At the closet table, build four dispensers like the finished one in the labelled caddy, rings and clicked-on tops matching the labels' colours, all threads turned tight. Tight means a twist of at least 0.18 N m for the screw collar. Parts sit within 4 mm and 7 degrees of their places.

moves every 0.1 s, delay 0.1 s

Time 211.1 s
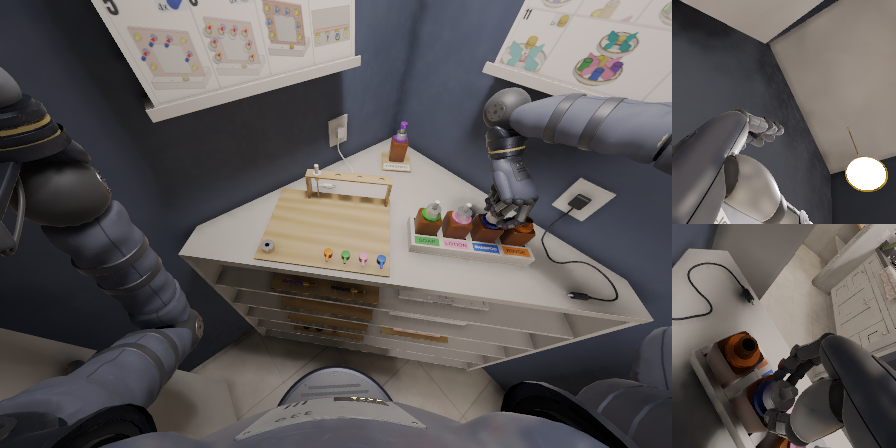C552 R593600337500600500552501415031t515524624i524570625m505570625r490542557l478542551e616534292 L442489302562430535567571523096t515512623i521394624m504394625r487393622l472396602e423618278

R500499500501445499500m500502500r500499502l500499501
R500500499500446500500i500501500r500499504l500498503
R500500499500446500500m501501500l501497504e518498475
R500500499500445499500i500501500l500499504
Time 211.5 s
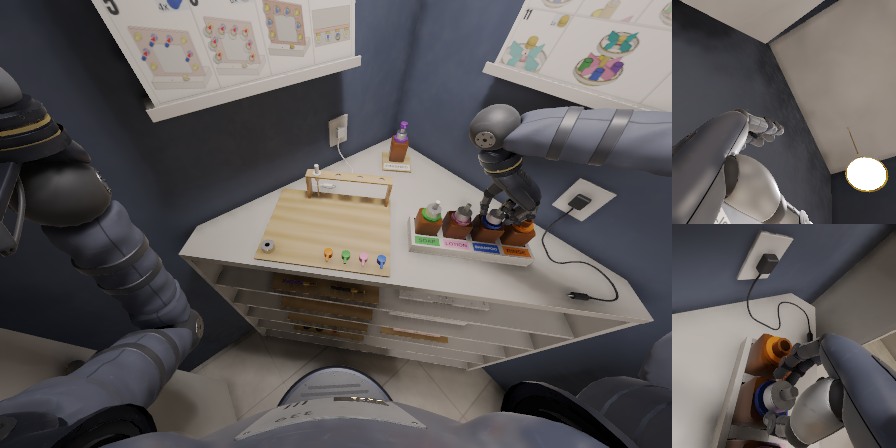C552 R593600338500600501598501479036t514521624i524573625m506573625r490541560l478540553e622532285 L442489302562430535567571523096t515512623i521394624m504394625r487393622l472396602e423618278

R499500499500445499500t501499500r500500502l500500503
R500500499500446500500r500500502l500500503
R500500500500446500500t500499500r500500502e528531448
R501500499500446499500r500500502
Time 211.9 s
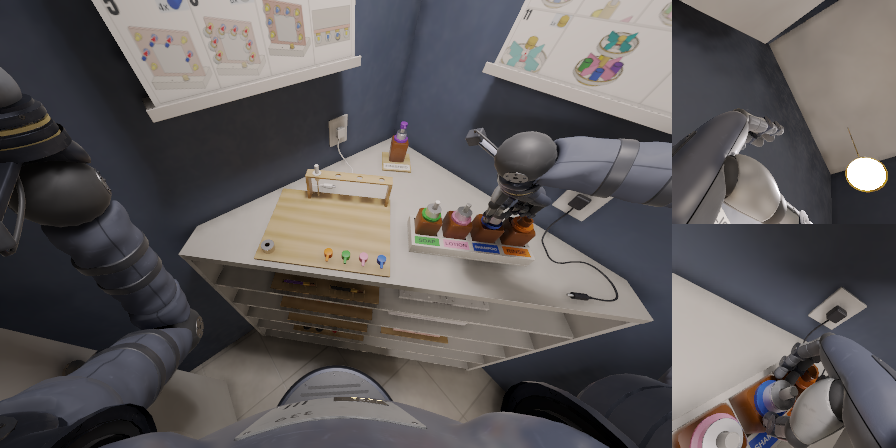C552 R593600337500600500582500557038t515521624i524573625m506574625r490541562l478539558e632540266 L442489302562430535567571523096t515512623i521394624m504394625r487393622l472396602e422618278

R502500499500447499500r500500502l501500501
R501499500501449500500t500501500i500499500m500499500r500500503l501500501
R501500500500452500500t500505500i500495500m500495500
R501500501500454500500m500495500
